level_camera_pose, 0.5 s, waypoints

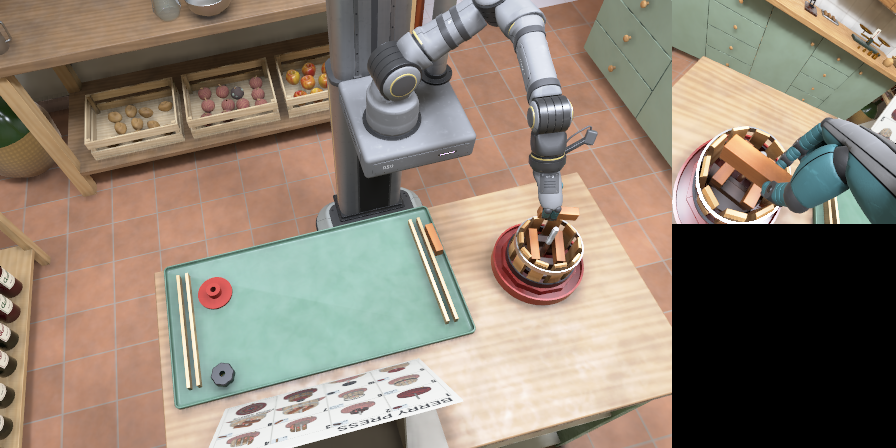R 386 927 580, 22 97 14, -13 17 -98, 6, tips 13 25 104, 14 50 105, 6 38 53. Base. Camera 1128, -5 85 52, 100 5 0
R596732395522597514487517402006t500500500i500500500m500500500 B500500500

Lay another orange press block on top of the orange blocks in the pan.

R597743395522597514487517402000t501513496i502487496m500499501
